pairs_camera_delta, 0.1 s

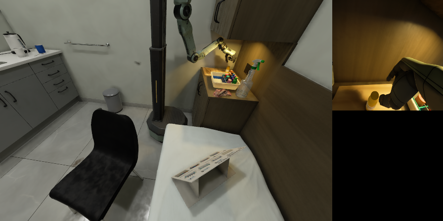R 741 -568 1407, 29 67 69, 77 27 -58, 29, tips 19 23 149, 20 89 150, 8 52 89, -13 48 80. Base. Camera 1375, 3 -78 -62

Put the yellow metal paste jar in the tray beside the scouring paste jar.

position x=+8 y=+2 z=+24 rotation rx=+0.4 ry=-0.8 rz=-1.4 grip=+1 thumb thumb_x=+0 thumb_y=+0 thumb_z=+0 index index_x=+0 index_y=-1 index_z=+0 middle middle_x=+0 middle_y=+0 middle_z=+0 ring ring_x=+0 ring_y=+0 ring_z=+0 | base forward=+0 left=+0 turn_left=+0.0
